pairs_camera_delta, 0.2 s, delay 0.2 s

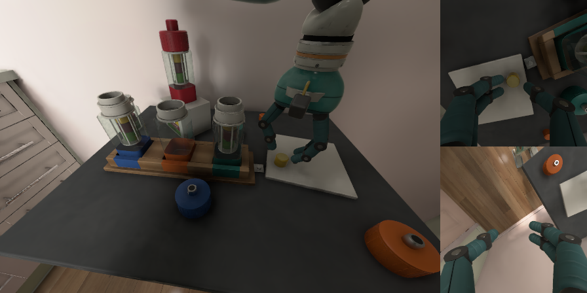R 455 -38 67, -2 74 67, -76 -45 47, 51, tips 0 -35 145, 12 34 147, -12 34 146. L 130 3 294, 0 77 64, -82 -36 43, 32, tips 0 25 146, 12 -24 147, -12 -24 146. Base. Head 20 40. Camera 244, 0 -77 -64

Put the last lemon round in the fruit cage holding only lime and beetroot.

R: position x=+0 y=+0 z=+0 grip=+1 thumb thumb_x=+0 thumb_y=+0 thumb_z=+0 index index_x=+0 index_y=+1 index_z=+0 middle middle_x=+0 middle_y=+0 middle_z=+0 | L: position x=+0 y=+14 z=+12 rotation rx=+0.0 ry=+0.0 rz=-0.1 grip=-12 thumb thumb_x=+0 thumb_y=-8 thumb_z=+0 index index_x=+0 index_y=+6 index_z=+0 middle middle_x=+0 middle_y=+6 middle_z=+0 | base forward=+0 left=+0 turn_left=+0.0
